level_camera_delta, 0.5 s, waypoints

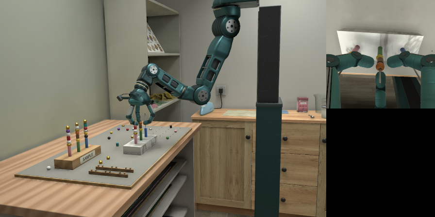R -108 289 1356, 0 100 0, 70 0 71, 26, tips 0 -22 136, 18 11 136, -18 10 136. Base. Camera 405, 0 16 99, 100 3 0

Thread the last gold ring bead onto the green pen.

R495448518500505500499i500500500m500500500 B500500500
